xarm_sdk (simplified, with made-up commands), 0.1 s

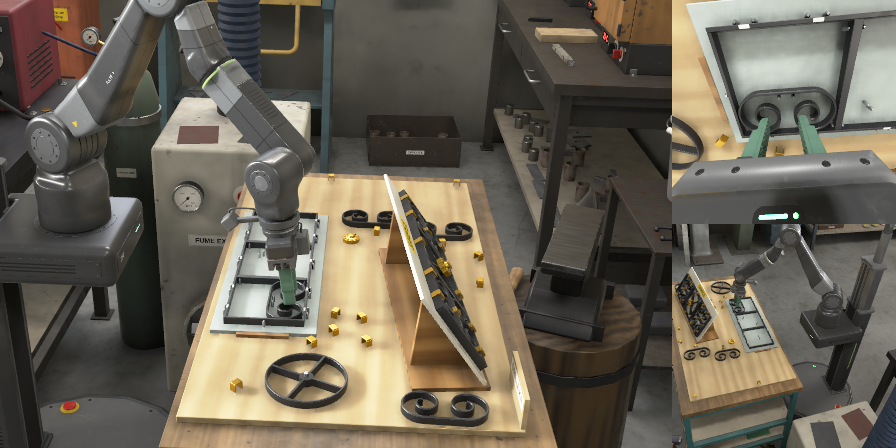R 529 -274 53, 13 0 -99, -1 100 0, 38. Base. Camera 641 -1632 858, -2 90 -44, 100 4 3
arm.set_servo_cartesian([529.2, -273.8, 52.5, -179.8, 7.6, -179.2])
arm.set_gripper_position(291)
base.move(0.0, 0.0, 0.0)

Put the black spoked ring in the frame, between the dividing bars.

arm.set_servo_cartesian([538.0, -315.0, 63.4, -179.6, 6.3, -175.3])
arm.set_gripper_position(268)
